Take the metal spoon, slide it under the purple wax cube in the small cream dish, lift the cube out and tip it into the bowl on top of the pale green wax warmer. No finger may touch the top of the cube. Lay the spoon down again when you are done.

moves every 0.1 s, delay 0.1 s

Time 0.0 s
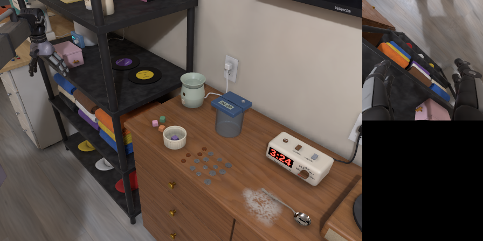C538 R353664545500600500400500505126t518426647i518574647m482574647r482426647e353602520

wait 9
R501500499
R504500493500502500500t500506500i500494500m500494500r500506500
R510500485500505500500t500512500i500489500m500489500r500511500
R519500472501508500500t500511500i500489500m500489500r500511500
R526500461501511500500t500509499i500490499m500490499r500510499
R531500454501513500500t500506500i500489500m500489500r500511500
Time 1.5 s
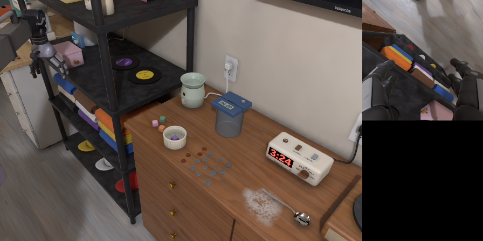C538 R357664539500600500401500511110t518437647i518563647m482563647r482437647e356602514

R532500454501514500500t500505500i500489500m500489500r500511500
R533500455501515499500t500505500i500488500m500488500r500512500
R533500456500515499500t500507500i500489497m500489497r500511497
R534500457500514499500t500508500i500489493m500489493r500511493
R536500457501514499500t500508500i500487486m500487486r500513486
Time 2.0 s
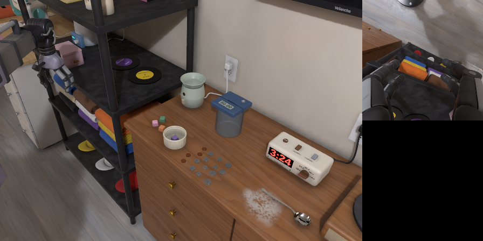C538 R373664515501600502407500536083t518447647i518546646m482546646r482454646e369602489

R537500457501514499500t500509497i500488487m500488487r500512487
R537500458501514499500t500509493i500489491m500489491r500511491
R537500459500515499500t500509490i500490497m500490497r500510497
R538500459500515499500t500511487i500490499m500490499r500510499
R539500460500515499500t500511491i500495500m500495500r500505500
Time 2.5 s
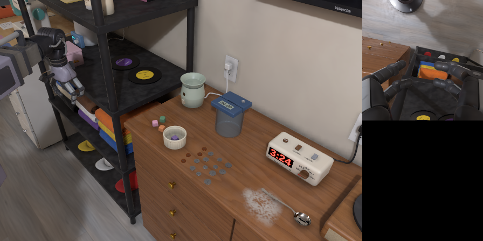C538 R392664493502600504419500559049t518462640i518527631m482527631r482473631e384602467

R539500461501514499500t500508495i500495500m500495500r500505500
R539500462501514499500t500506499i500496500m500496500r500504500
R541500462500515499500t500505500
R542500463500515498500t500507500
R543500463500515498500t500504499i500497499m500497499r500503499
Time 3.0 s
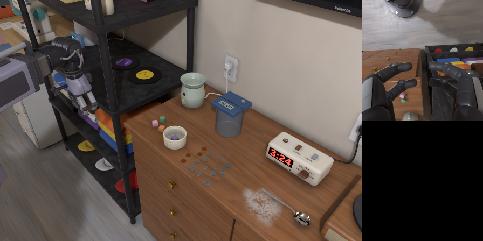C538 R413664473504600504437499578027t518475631i518519631m482519631r482481631e398602448

R542500465500515498500t500507496i500490495m500490495r500510495
R543500466500515499500t500503500i500501500m500501500r500499500
R544500467500515499500i500503501m500503501r500497501
R544500468500515498500
R546500468500515498500i500502501m500502501r500498501
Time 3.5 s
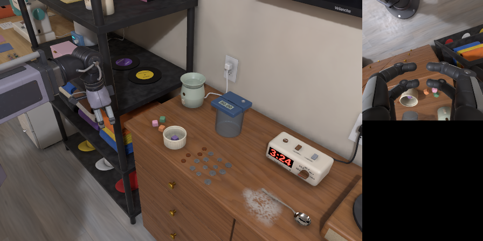C538 R435664454506600504460499592018t518482630i518516630m482516630r482484630e415602433

R546500469500515498500
R547500470499515498500
R546500471499514499500
R548500472500515499500
R548500473500515498500
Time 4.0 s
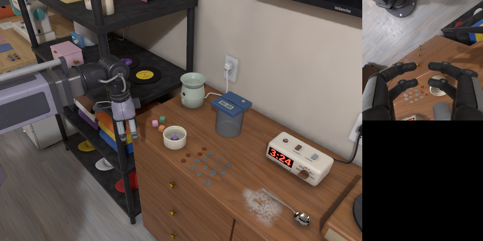C538 R459664437509600502486500599020t518482631i518518630m482518630r482482630e434602422

R550500473499515498500
R550500474499515498500
R551500475499515498500
R550500477500515498500
R550500478500515499500
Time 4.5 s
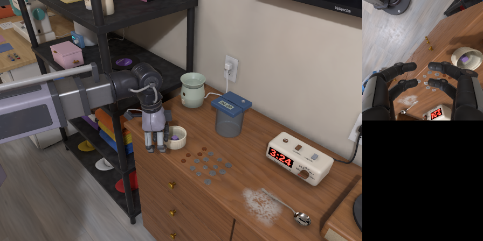C538 R482664425511599499511500599020t518482631i518518630m482518630r482482630e456602413

R551500479499515499500
R551500480499515499500
R551499481499514498500
R553499480499514498500
R552500482499514499500
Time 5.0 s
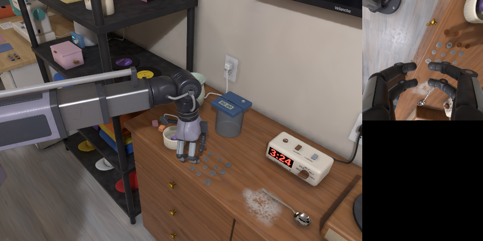C538 R512663412512599495539500592020t518482631i518518630m482518630r482482630e481602407

R554500483499515499500
R553500484499515498500
R554499485499515498500
R554499485499514499500
R554499487500514499500
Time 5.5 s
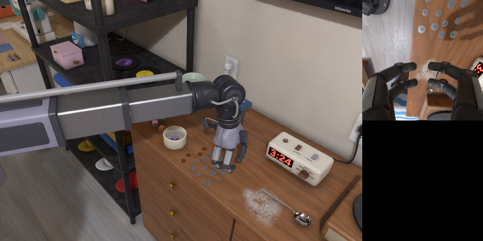C538 R539663403512599490562500579020t518482631i518518630m482518630r482482630e507603402

R550500489500513499500
R539500491499510499500
R525500494499506499500
R512500497
hold
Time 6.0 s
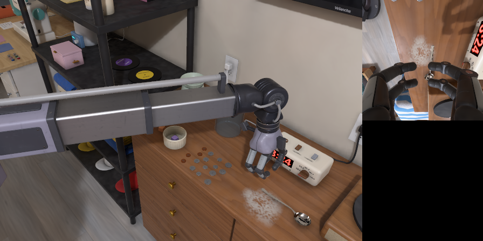C538 R562663397511599487576500565020t518482631i518518630m482518630r482482630e530603400

R500500500500500500500
hold
R501500500
R506500499500501500500
R513500497500502500500
R523500493500503500500
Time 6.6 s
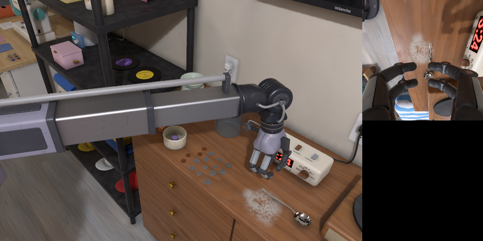C538 R564663397511599487577500564020t518482631i518518630m482518630r482482630e532603399

R530500491500503500500
R527500493500503500500
R519500496
R509499498
hold
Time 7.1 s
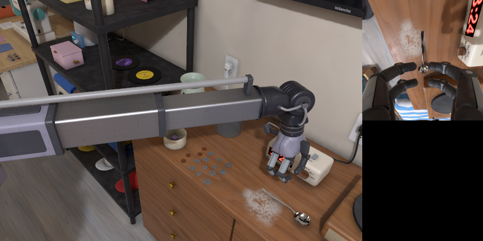C538 R576663393510599487580500560020t518482631i518518630m482518630r482482630e544603397

hold
hold
R500502500
R500508500e499508501
R500515500e499516501
R500523500e500520500
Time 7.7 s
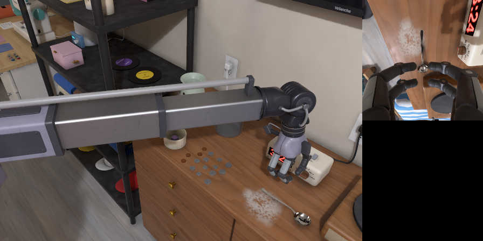C538 R576663393510599486580500560020t518482631i518518630m482518630r482482630e545604397

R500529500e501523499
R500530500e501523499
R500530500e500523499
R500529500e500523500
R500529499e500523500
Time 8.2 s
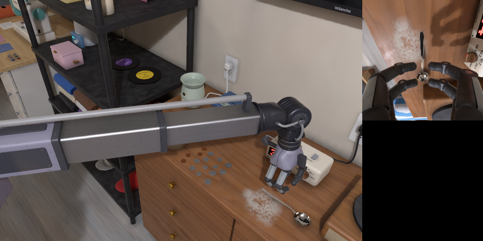C538 R576676393510599487580500560020t518482631i518518630m482518630r482482630e545615396

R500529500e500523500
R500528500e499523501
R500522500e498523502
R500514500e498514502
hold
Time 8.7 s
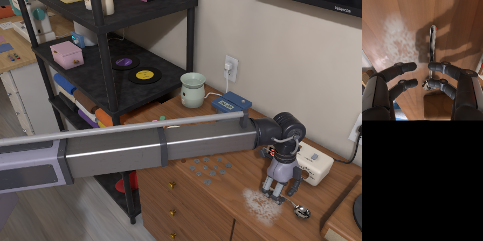C538 R576687393510599487580500560020t518482631i518518630m482518630r482482630e545628397

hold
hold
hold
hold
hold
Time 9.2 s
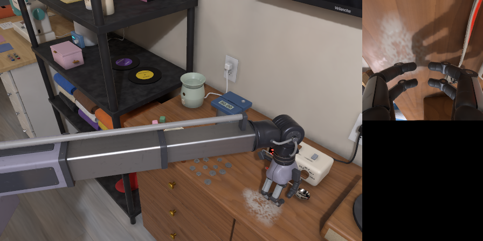C538 R576689393510599486580500560020t518482631i518518630m482518630r482482630e545629397

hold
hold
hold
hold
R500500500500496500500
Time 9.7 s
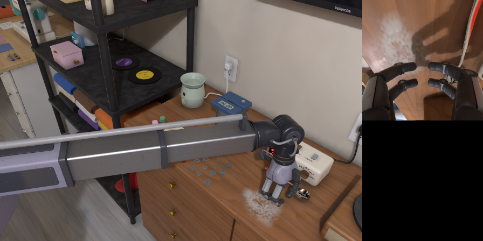C538 R576689393510599486580500560020t518482631i518518630m482518630r482482630e545629397

R500500500501490500500
R501501504501481501500
R502501509502474502500
R503501514502469502500
R504500515502468502500
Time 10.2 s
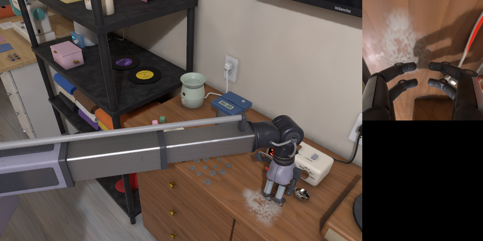C538 R576690395512599491563500578020t518482631i518518630m482518630r482482630e545629396

R504500517503467502500
R504501517503468502500
R504501518503467502500
R504500520502467502500
R505500521502467502500
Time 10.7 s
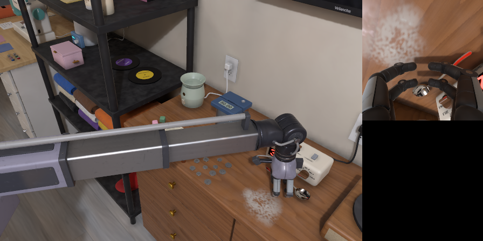C538 R578690404510599502510497599020t518482631i518518630m482518630r482482630e547629398

R505500521502468502500
R505500522503469503500
R505500523502470503500
R505500520502479501500
R504500516501488500500
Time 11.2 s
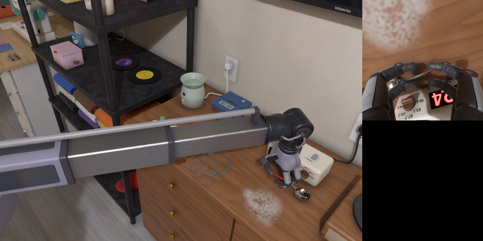C538 R581690416503599510455492589020t518482631i518518630m482518630r482482630e555629404

R502499509501495500500
hold
R500500500
hold
hold
R499501499500502500500
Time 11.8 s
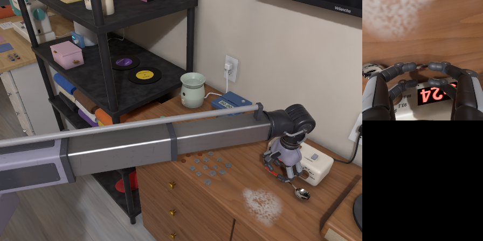C538 R582690420501599511445491583020t518482631i518518630m482518630r482482630e557629407

R498500498500504500500
hold
hold
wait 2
R500501500
R500502500
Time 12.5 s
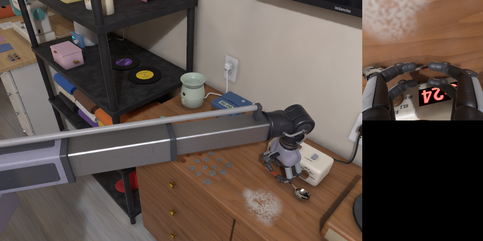C538 R581690419502599511448491585020t518482631i518518630m482518630r482482630e556629407

R500502500
R500503500
R500504500
R500505500
R500504500
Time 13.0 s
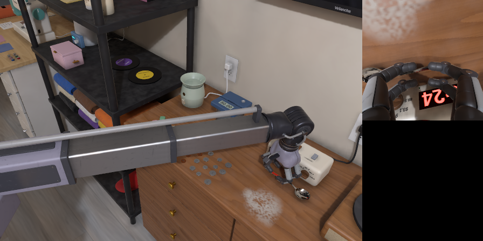C538 R581692419502599511448491585020t518482631i518518630m482518630r482482630e556630407

R500505500
R500505500
R500505500
R500504500
R500503500
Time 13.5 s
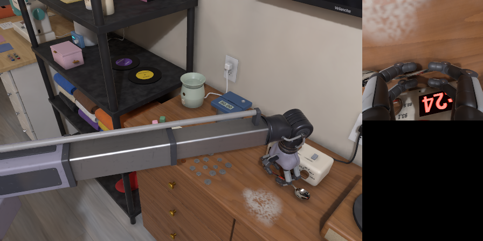C538 R581694419502599511448491585020t518482631i518518630m482518630r482482630e556633407

R500503500
hold
hold
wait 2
R498501499500498500500
R496501497500496500500
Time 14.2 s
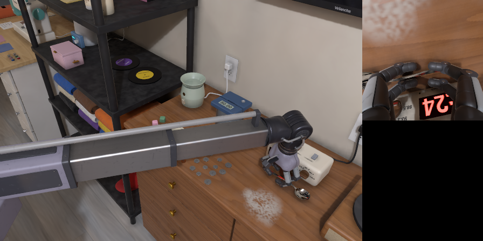C538 R581695419502599511448491585020t518482631i518518630m482518630r482482630e556634407

R493500495500492500500
R491499492500488500500
R491499490500486500500
R491500489500485500500
R491501489500485500500
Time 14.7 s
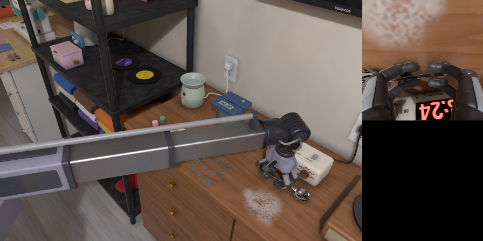C538 R578695416500599512435491575020t518482631i518518630m482518630r482482630e553634404

R491500488499485500500
R492500488499485500500
R494500489500487500500
R496500491500490500500
R498500494500493500500
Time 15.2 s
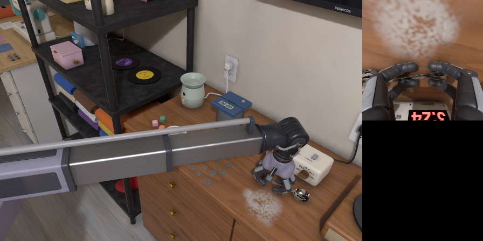C538 R573695410497599511417492556020t518482631i518518630m482518630r482482630e551634399

hold
hold
hold
R499498500
R499492500e500492500
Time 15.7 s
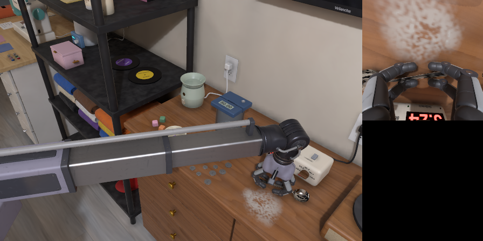C538 R573695409496599510414492551020t518482631i518518630m482518630r482482630e550634398

R500486500e501486500
R500485500e501485500
R500491500e501491500
R500497500
hold
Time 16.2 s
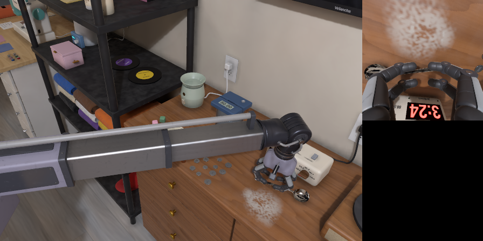C538 R573690409496599510414492551020t518482631i518518630m482518630r482482630e550629398

hold
hold
R501500500500505500500
R501500500500511500500
R501500500499519499500
R502500500499526497500
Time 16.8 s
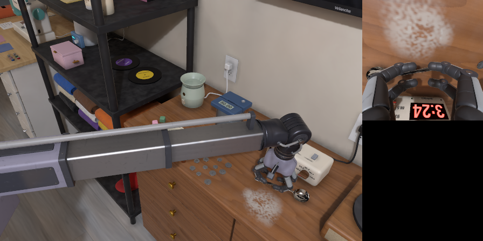C538 R573690409498599511420492559020t518482631i518518630m482518630r482482630e550629398

R502500501498531497500
R502500501499533497500
R503500501499533497500
R503499500499533497500
R502499501498533497500
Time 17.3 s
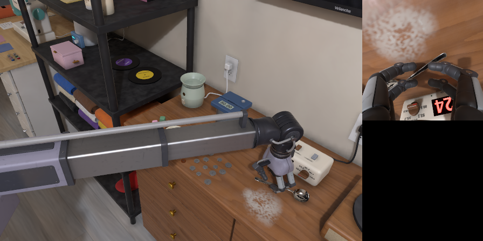C538 R574690409508599507464497593020t518482631i518518630m482518630r482482630e546629400

R502499500498533497500
R502500500499533497500
R503499500499533497500
R503499501499532497500
R502499501499530497500
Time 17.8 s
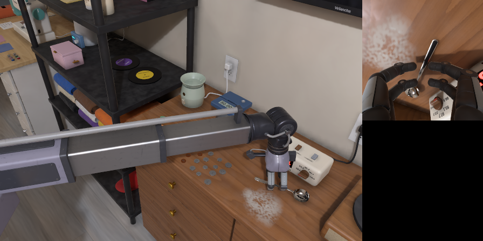C538 R576689409514599497521500598020t518482631i518518630m482518630r482482630e543629404

R501500501499524498500
R501500500499516499500
hold
R501500500500502500500
R500500500
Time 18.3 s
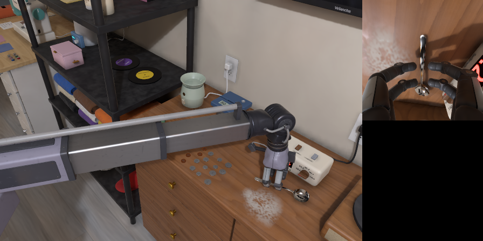C538 R577689409515599491550500587020t518482631i518518630m482518630r482482630e543629408

hold
hold
R500505500e499505500
R500512500e499512500
R500516500e499516500
R500514500e499514500
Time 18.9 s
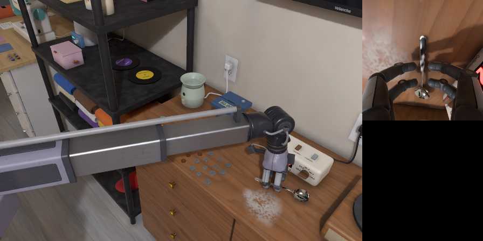C538 R577691409515599492550500587020t518482631i518518630m482518630r482482630e543631408

hold
hold
hold
hold
hold
R501500501500501499500
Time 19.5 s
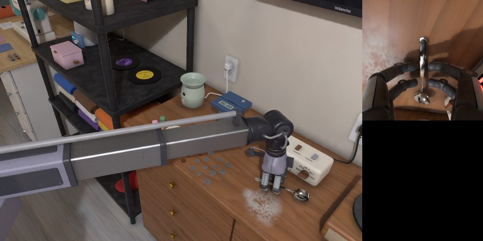C538 R577695409515599492550500587020t518482631i518518630m482518630r482482630e543634408

R501500501500502499500t500504500i500497500m500497500r500503500
Rt500506500i500495500m500495500r500505500
hold
Rt500504500i500495500m500495500r500505500
R500500501t500503500i500495500m500495500r500505500
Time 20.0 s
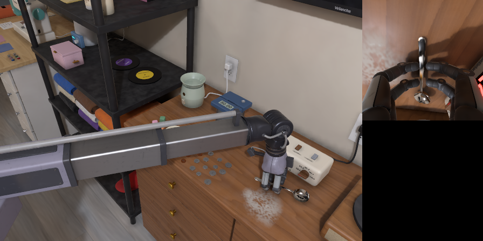C538 R577695409515598491552500586010t518488631i518513630m482513630r482487630e543634408

Rt500503500i500495500m500495500r500505500
Rt500499500i500499500m500495500r500500501
Ri500500499m500495500r500499500
Rt500501499i500496498m500498499r500503499
Rt500504498i500493497m500496497r500507497
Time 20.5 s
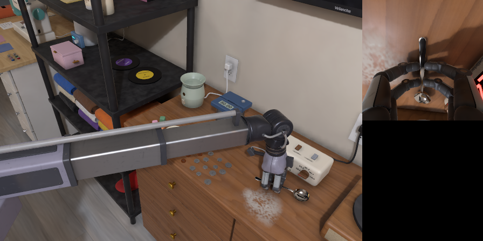C538 R577695409515598491552500586006t518489631i518511631m482507631r482489631e543634409

Ri500494497
hold
Rm500497498
hold
hold
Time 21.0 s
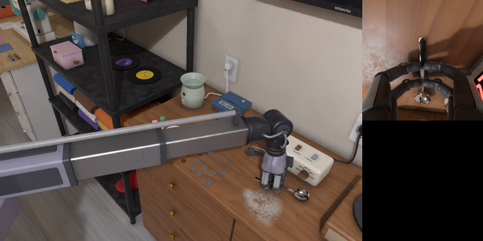C538 R577695409515598491552500586004t518490630i518510630m482507630r482490630e543634409

R500498500
R500492500e501491500
R500483500e501484501
R500475500e500478501
R500473500e500476501
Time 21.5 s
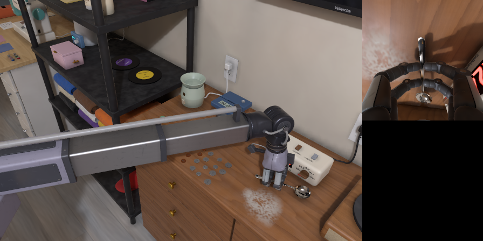C538 R577690409515598491552500586004t518490631i518510630m482508630r482491631e543631409

R500475500e501477501
R500481500e501481500
hold
hold
hold
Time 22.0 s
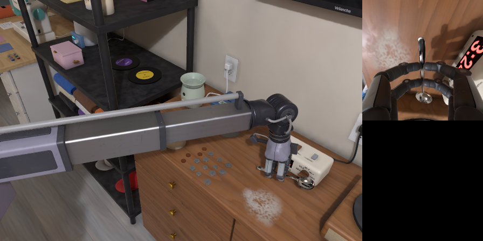C538 R577681409515598491551500586004t518490631i518510630m482508630r482491631e543621409

R494501505501503502500
R487501513502508506500
R477502525505515510500
R470502534508520513500
R465501540511524515500
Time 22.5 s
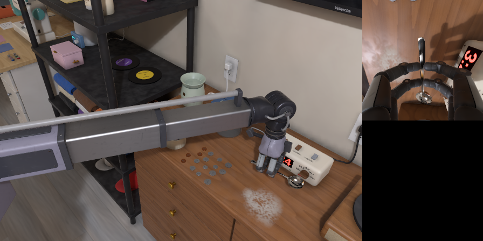C538 R570682417504600495564501577004t518490631i518509630m482508630r482491631e543621412

R465498540513525516500
R465494540515527516500
R467490537517527514500
R467487535519527512500
R468484533520527511500
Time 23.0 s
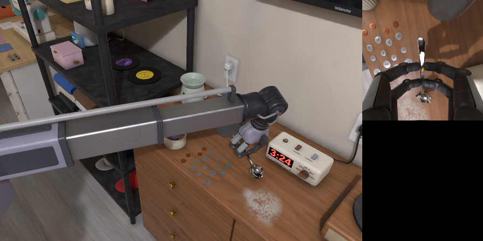C538 R552680438483596524591506542004t518490631i518509630m482508630r482491631e539621416

R467481529521526509500
R467478527522526506500
R465474524522526503500
R463472522522526501500
R463471519521524499500
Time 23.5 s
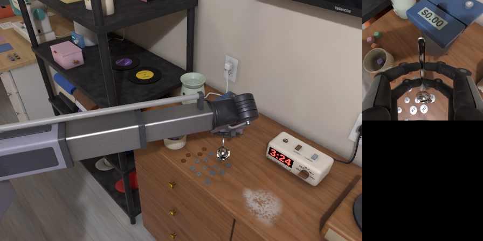C538 R535669453493578563600509500004t518490631i518509630m482508630r482491631e518621409

R463471518520523498500t500503498i500496499m500497499r500505496
R465472516518520496500
R465473516516519495500
R464473515515518494500
R465474516514517493500
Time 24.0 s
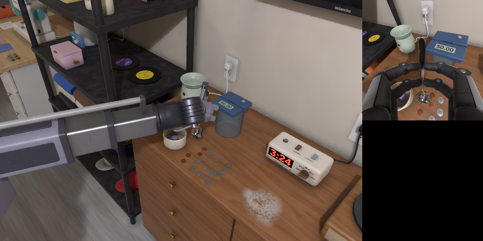C538 R517654463525554581593509465004t518490631i518510630m482508630r482491631e482621405

R465474516513517492500
R467476515511515492500
R474481511508511494500
R483487508506507496500
R493493504503504498500
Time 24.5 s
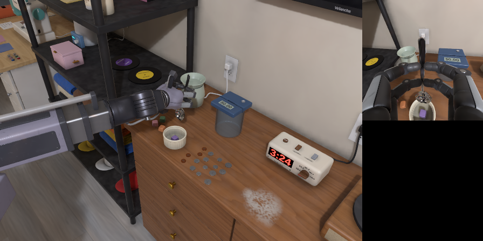C538 R502642470550535579583507444004t518490631i518510630m482508630r482490631e451621410

R497497502
hold
hold
hold
R500505500e500505500
R500513500e500514500
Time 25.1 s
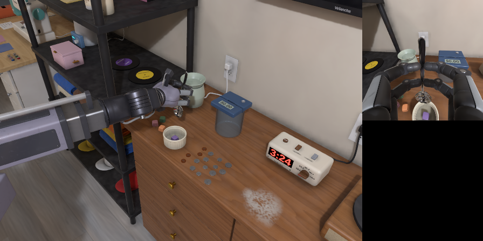C538 R501641471553532579582507443004t518490631i518510630m482508630r482490631e447621411

R500522500e500520500
R500527500e500524500
R500527500e500524500
R500524500e500523500
R500518500501500499500e499520499
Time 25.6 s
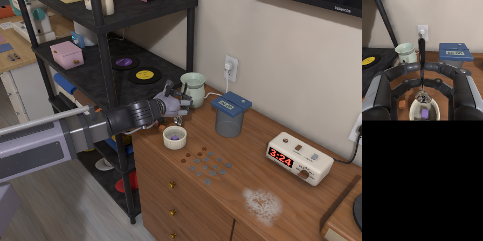C538 R501652471552533579582507443004t518490631i518510630m482508630r482490631e447630411

hold
hold
hold
hold
R500501500
R500503501498503500500
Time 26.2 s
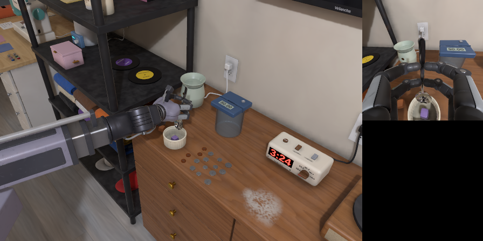C538 R501655471553532579582507443004t518490631i518510630m482508630r482490631e447636411

R500507503496506500500
R503511504494505502500
R506514504494502504500
R508516504494501506500
R507517504494500507500
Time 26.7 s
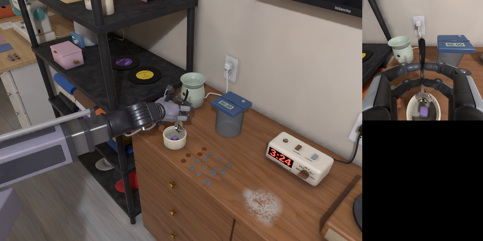C538 R503660472556539573578505438004t518490631i518510630m482508630r482490631e447636415

R506517505493500507500
R505517504493500507500
R502514502495500506500
R500509500496500504500
R500505500498500502500
